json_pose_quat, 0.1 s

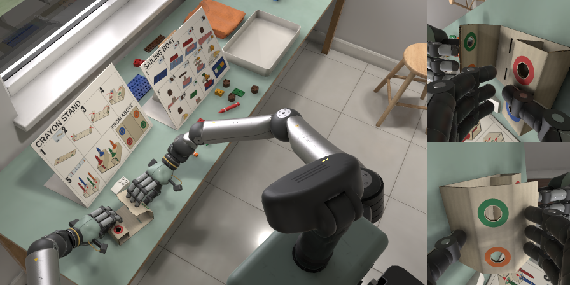R 621 10 71, 1 86 -50, 1 50 86, 65, tips 0 -46 145, 23 36 147, 0 37 147, -23 35 147. L 623 120 72, 7 -84 -53, -4 53 -85, 7, tips 0 13 145, 23 -11 147, 0 -11 147, -23 -11 147. Base. Camera -32 379 1336, 41 -45 -79, -71 -71 3
{"right": {"position": [0.621, 0.010, 0.071], "rotation": [0.002, 0.007, 0.867, 0.499], "gripper": 0.065, "thumb": [0.000, -0.046, 0.145], "index": [0.023, 0.036, 0.147], "middle": [0.000, 0.037, 0.147], "ring": [-0.023, 0.035, 0.147]}, "left": {"position": [0.623, 0.120, 0.072], "rotation": [0.020, -0.032, 0.874, -0.484], "gripper": 0.007, "thumb": [0.000, 0.013, 0.145], "index": [0.023, -0.011, 0.147], "middle": [0.000, -0.011, 0.147], "ring": [-0.023, -0.011, 0.147]}, "base": [0.000, 0.000, 0.000]}

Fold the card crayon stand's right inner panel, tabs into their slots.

{"right": {"position": [0.621, 0.010, 0.070], "rotation": [0.001, 0.007, 0.866, 0.500], "gripper": 0.047, "thumb": [0.000, -0.040, 0.145], "index": [0.023, 0.033, 0.147], "middle": [0.000, 0.034, 0.147], "ring": [-0.023, 0.033, 0.147]}, "left": {"position": [0.620, 0.120, 0.060], "rotation": [0.016, -0.035, 0.873, -0.486], "gripper": 0.024, "thumb": [0.000, 0.030, 0.149], "index": [0.023, -0.012, 0.147], "middle": [0.000, -0.012, 0.147], "ring": [-0.023, -0.012, 0.147]}}
